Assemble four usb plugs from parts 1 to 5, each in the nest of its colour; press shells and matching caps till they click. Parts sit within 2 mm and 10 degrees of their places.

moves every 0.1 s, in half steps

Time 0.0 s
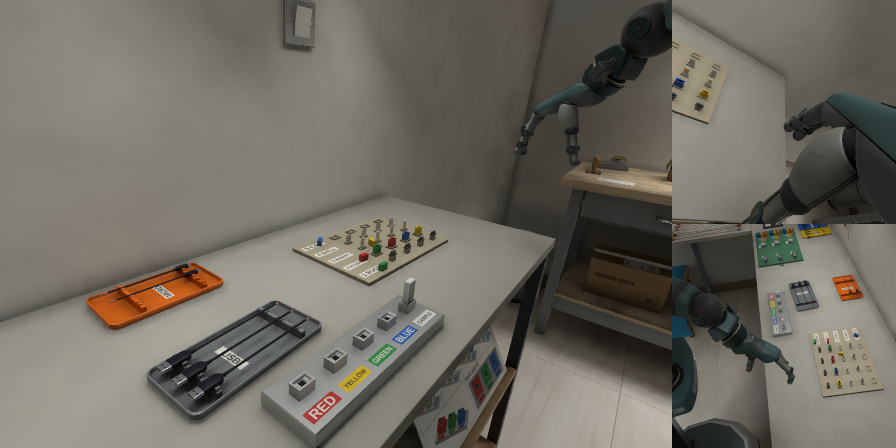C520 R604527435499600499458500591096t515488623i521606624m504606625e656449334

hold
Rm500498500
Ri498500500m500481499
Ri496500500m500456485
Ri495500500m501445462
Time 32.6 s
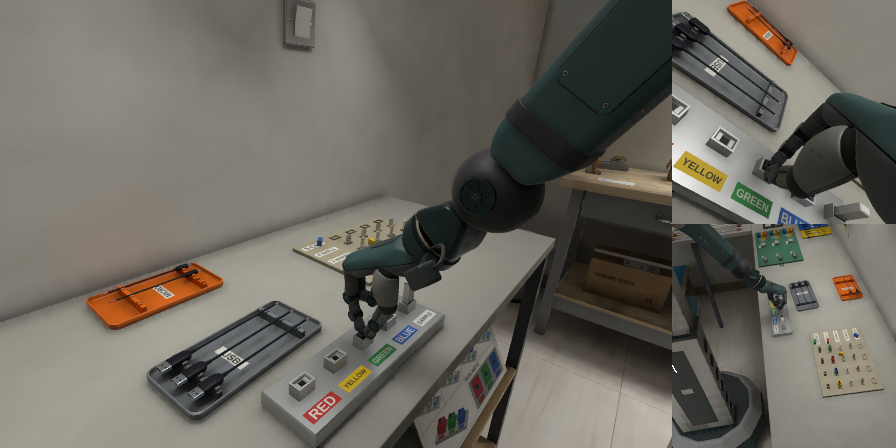C520 R513571351497600503431496573000t515539624i516555625m507544566e576452290

Rt500499500i500499500
Rt500498500i500502500
Rt500496500i499504500
Rt500494500i499507500m500500502
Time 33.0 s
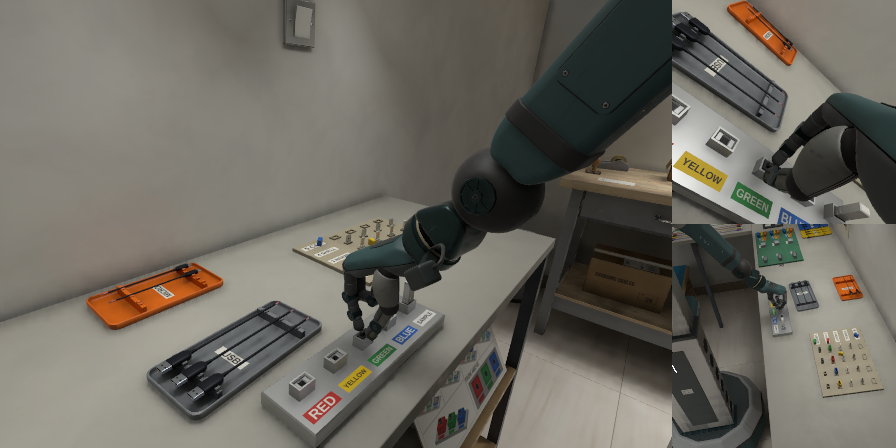C520 R513571351497600503431496573000t515536624i516558625m507544566e576452290

Rt500494500m500499503
Rm500498504
Rt500497501m500499504
R500490500m500500502
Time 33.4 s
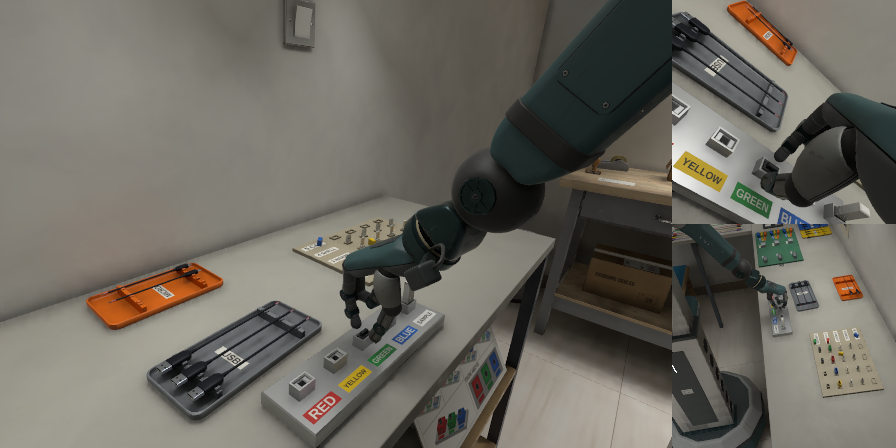C520 R513571351497600503431496573007t515530624i515563625m507542571e576452290

R500474500i500501500m500500502
R495454503m500500502
R486436510
R470440528499498497500m500501501
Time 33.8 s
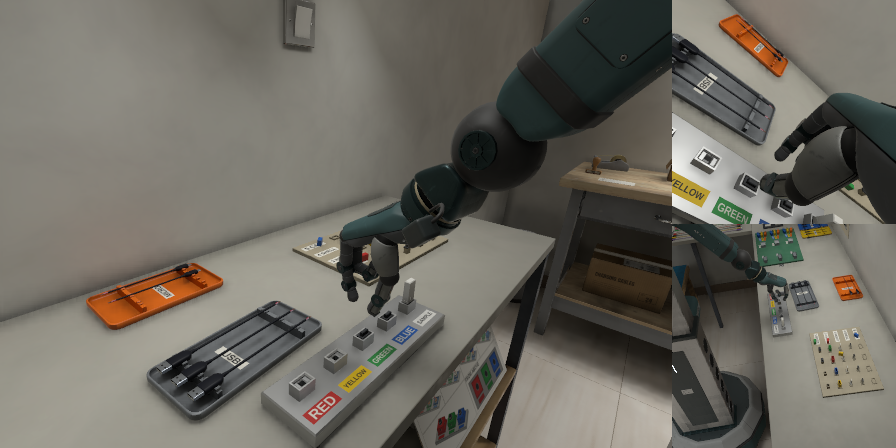C520 R511560353497600503431496573008t515530625i515564625m507542573e580450286

R449462549497498497500m499501501
R432484562
R430494564499500497500
R438498556499498497500
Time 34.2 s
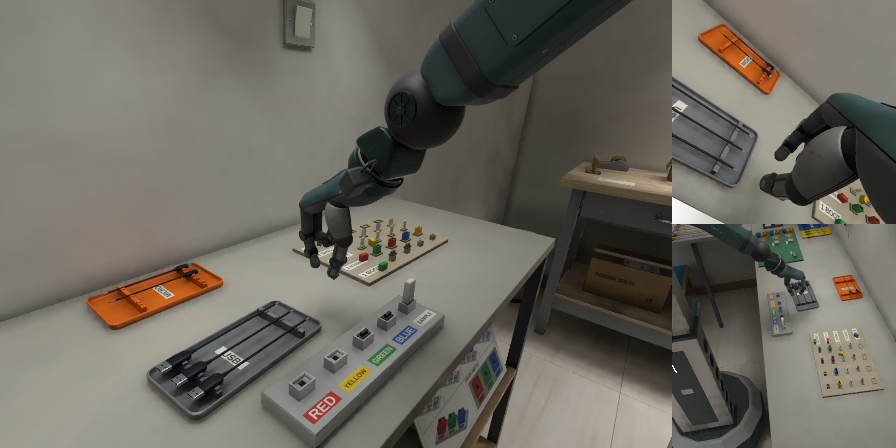C520 R497556365500600500430499572009t515530625i515564625m506543574e572453293

R449500547
R465500531500500500500
hold
R497500501
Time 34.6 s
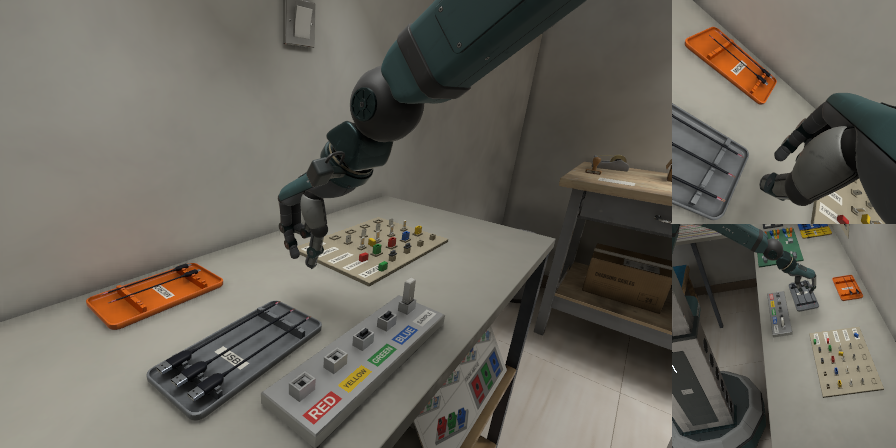C520 R491556371500600500430500571009t515530625i515564625m506543574e567457299

hold
R500500500
B497500500
B489500500
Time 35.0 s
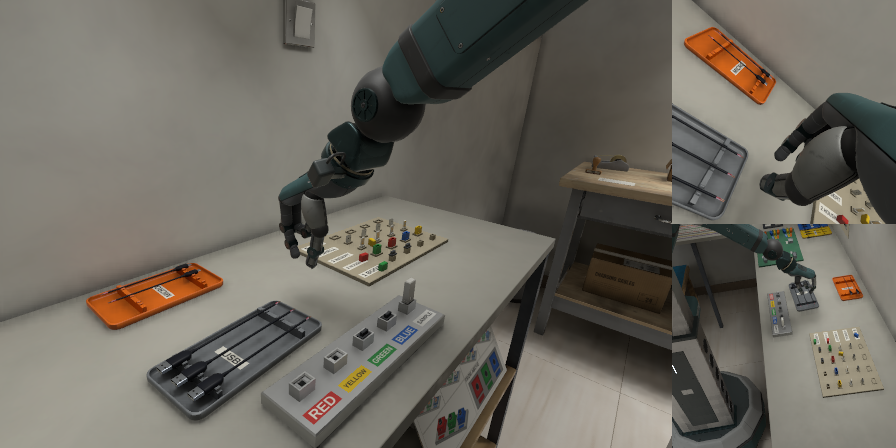C520 R492556371500600500430500571009t515530625i515564625m506543574e567457299

B477500499
B465500498
B454500497
B446500497
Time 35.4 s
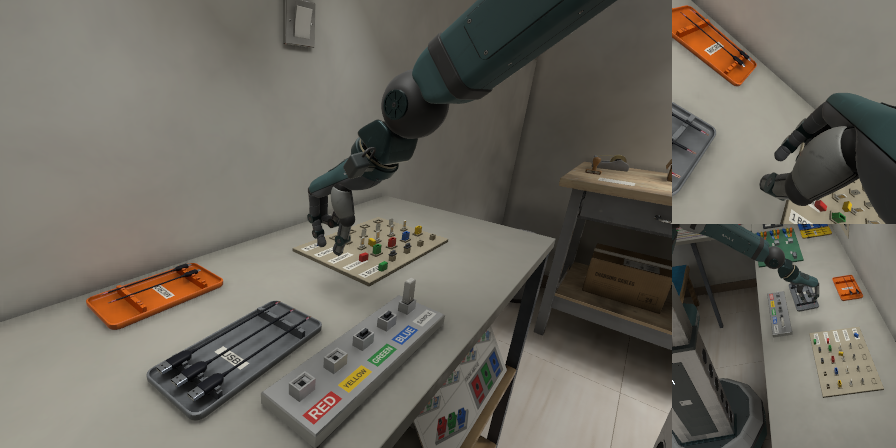C520 R503556384500600500430500572009t515530625i515564625m506543574e576457310

B440500497
B437500497
B435500497
B436500497
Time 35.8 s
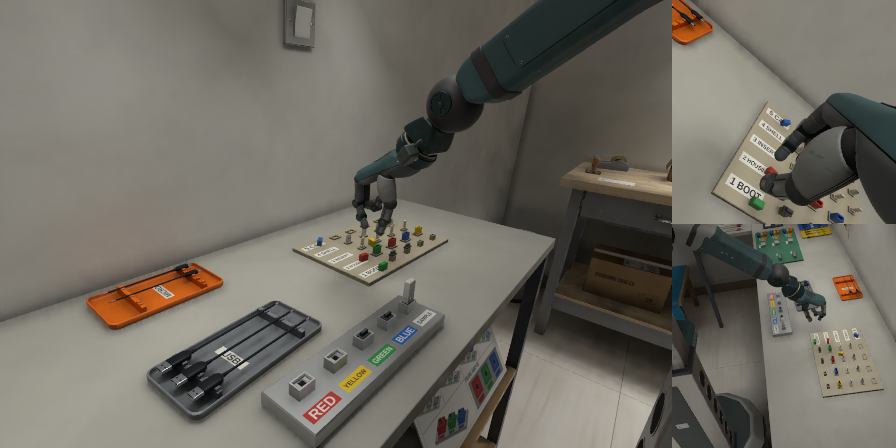C520 R521556407500600500431500572009t515530625i515564625m506543574e593457331

B440500497
B446500497
B454500497
B464500498
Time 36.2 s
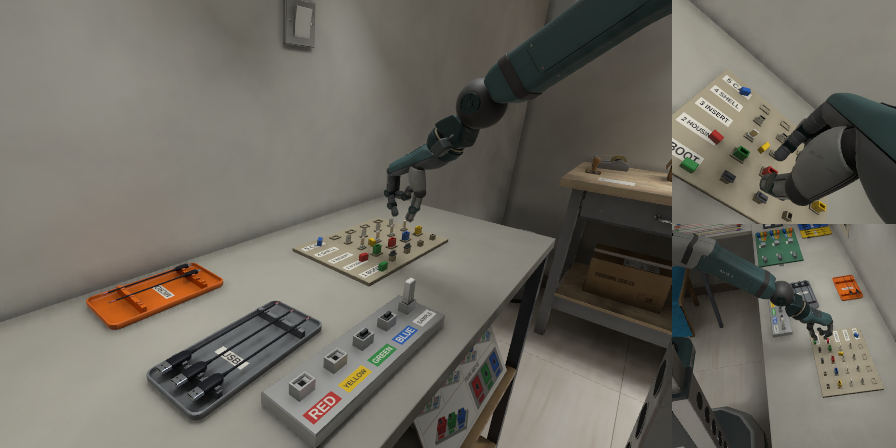C520 R536556425500600500432500573009t515530625i515564625m506543574e609457350

B475500499
B487500500
hold
hold
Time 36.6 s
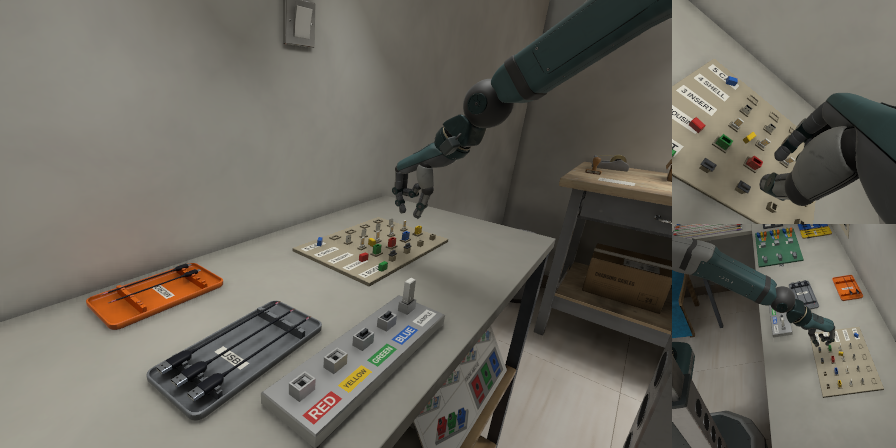C520 R539556428500600500432500573009t515530625i515564625m506543574e613457355

hold
hold
hold
R500504500
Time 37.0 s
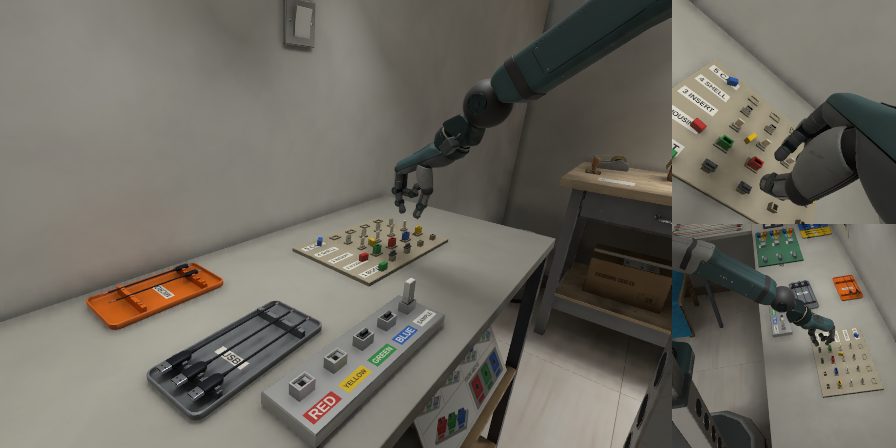C520 R539556428500600500432500573009t515530625i515564625m506543574e613457355

R503522503
R505544504500502500500
R507554504
R506554506
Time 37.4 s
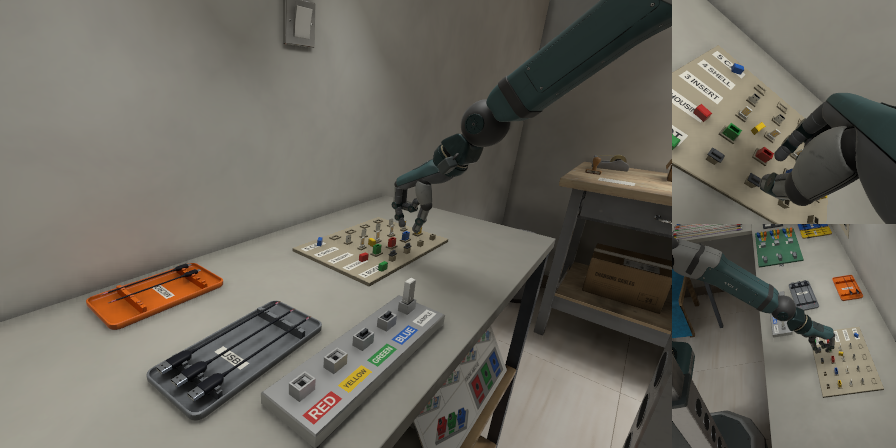C520 R540565429500600500432500574009t515530625i515564625m506543574e611459358

R505548504
R502540501
R500530500
R500520500
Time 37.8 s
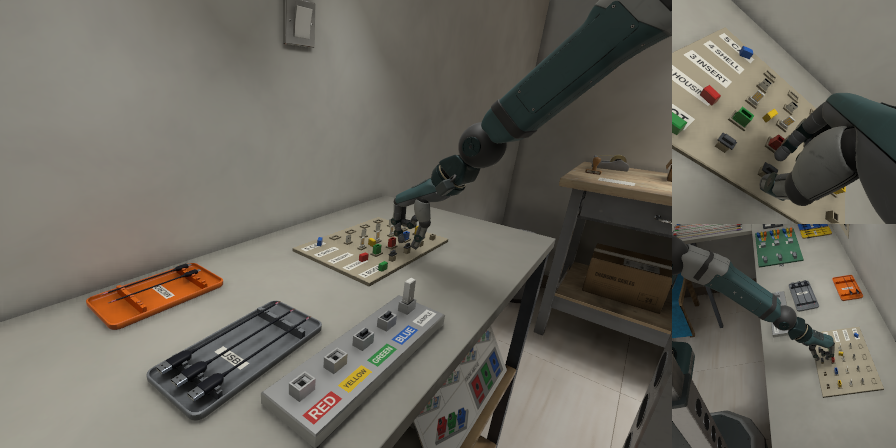C520 R541573429500600500432500574009t515530625i515564625m506543574e608462361

R502510501
hold
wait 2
Rt500506500i500496501
hold
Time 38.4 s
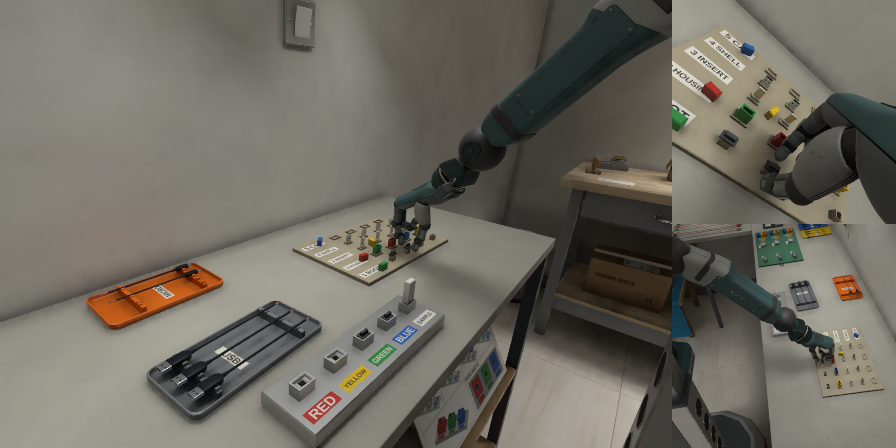C520 R541574429500600500432500574007t515531625i515563625m506543574e607463362

R498500499t500506500i500495500
Rt500503499i500496499
Rt500507498i501492498m500500499
Rt500502499i500497499m501500500
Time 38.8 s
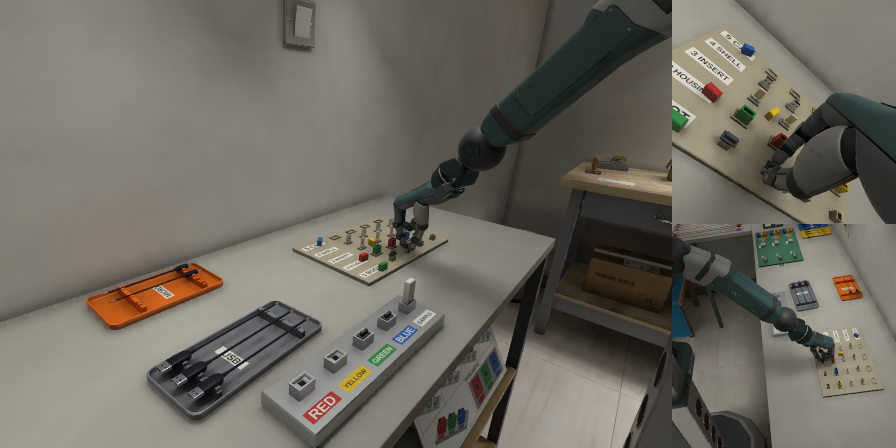C520 R541574429500600500432500574000t515537624i516557625m506543574e607463362

Rt501505498i501495498m500500499
Rt501505498i501495498m500500497
hold
Rm500500497
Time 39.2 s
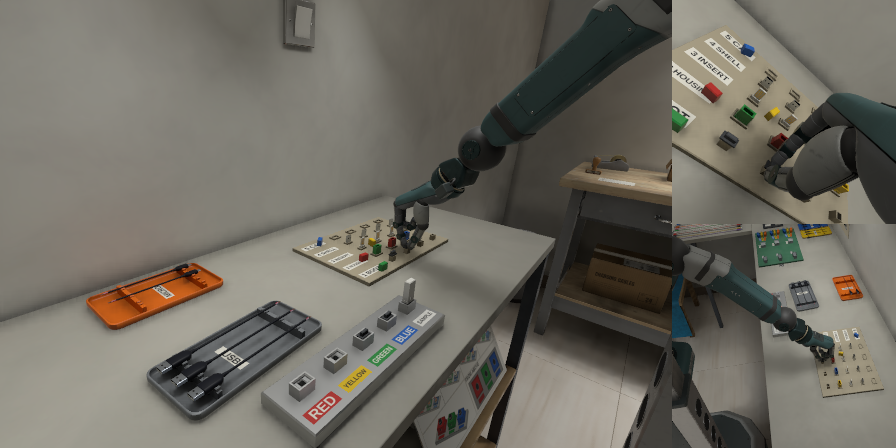C520 R541574429500600500432500574000t516539623i516555624m506543571e607463362

R500500500m500500497
Rm500500497
R500496500t500504499m500500497
R500492500
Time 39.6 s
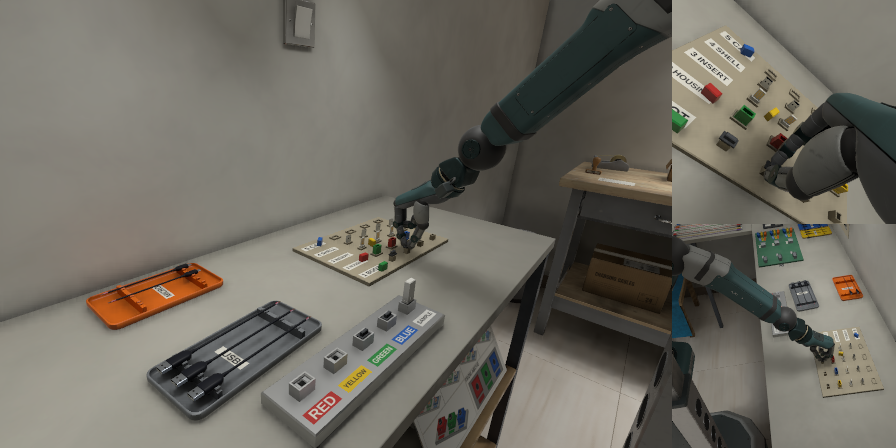C520 R541574429500600500432500574000t515539623i516555624m506544568e607463362

R500478500
R500462500
R506446494
R513432485
